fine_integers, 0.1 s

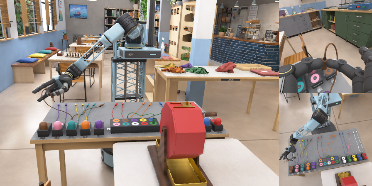R 696 -667 200, 80 -51 -33, -58 -79 -18, 6, tips 0 -18 158, 30 94 177, 0 12 160, -30 94 176. Base. Camera 1984 -548 614, -91 29 -31, 30 95 4
69595,-66710,20014,22237,-8916,16759,592,0,-1763,15761,3034,9437,17652,0,1160,16019,-3034,9436,17605,0,0,0

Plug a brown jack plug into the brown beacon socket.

71937,-68200,19228,21836,-8212,16959,0,0,-1073,15368,3034,9514,17584,0,-35,15326,-3034,9506,17628,6,0,4
